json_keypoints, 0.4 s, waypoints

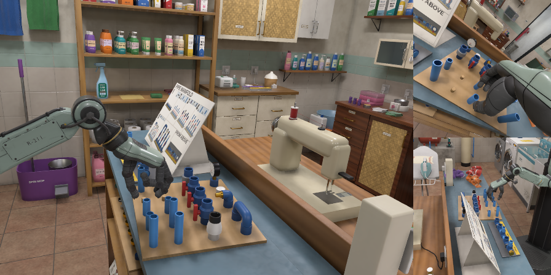R 434 -262 83, 3 -3 -100, 72 -70 4, 40, tips 19 27 149, 31 85 150, 8 86 150, -13 49 80. Camera -170 -747 500, 84 44 -32, 48 -88 6
{"arm": {"points": [430.5, -259.1, 203.3, 412.8, -241.7, 82.2, 455.4, -283.3, 84.6], "thumb": [19.3, 26.9, 149.0], "index": [31.2, 85.3, 149.6], "middle": [8.2, 85.7, 150.1], "ring": [-13.5, 48.7, 79.7]}}

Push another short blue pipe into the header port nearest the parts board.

{"arm": {"points": [431.5, -259.3, 196.6, 415.6, -244.0, 75.5, 454.4, -281.9, 77.8], "thumb": [19.3, 31.8, 149.0], "index": [31.2, 83.3, 150.6], "middle": [8.2, 81.7, 150.1], "ring": [-13.5, 48.7, 79.8]}}
